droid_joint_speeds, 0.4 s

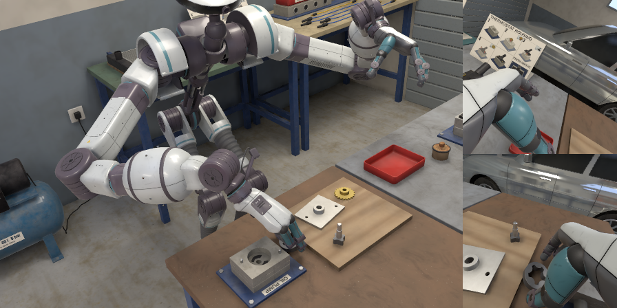R joints 94 54 -55 103 -115 60 -136, 828 -214 34, -1 36 -93, 100 9 2, 44, tips 21 14 153, 22 102 155, 8 54 93. L joints 69 59 -1 132 57 -86 101, 686 308 272, 46 -65 -61, -76 -64 12, 119, tips 21 13 152, 30 -130 154, 6 -130 154. Torso joints 285. Camera 1495 -694 810, -75 39 -53, 52 85 -11

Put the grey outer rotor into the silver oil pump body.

[-0.01, 0.00, -0.01, 0.00, -0.01, -0.01, 0.01, 0.64, 0.000, 0.008, -0.001, 0.000, -0.004, 0.000, 0.000, 0.000, 0.000, 0.00, 0.00, 0.00, 0.00, 0.00, 0.00, 0.00, 0.00, 0.000, 0.000, 0.000, 0.000, 0.000, 0.000, 0.000, 0.000, 0.000, 0.000]
